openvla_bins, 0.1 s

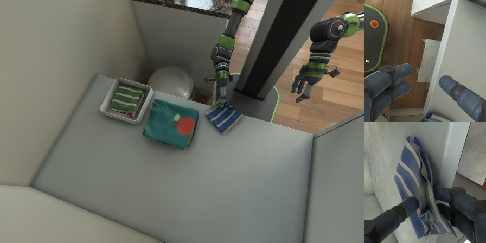R 180 -78 892, 1 97 24, 5 -24 97, 16, tips 0 -16 144, 12 16 145, -12 17 146. L 465 -108 772, 0 61 79, -21 77 -60, 33, tips 0 26 145, 12 -24 146, -12 -25 147. Base. Camera 831, -5 -37 -93

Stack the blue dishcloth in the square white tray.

128 128 128 128 128 128 0 128 137 124 128 121 126 128 121 126 128 128 128 128 128 128 66 128 128 128 128 128 128 128 128 128 128 128 128
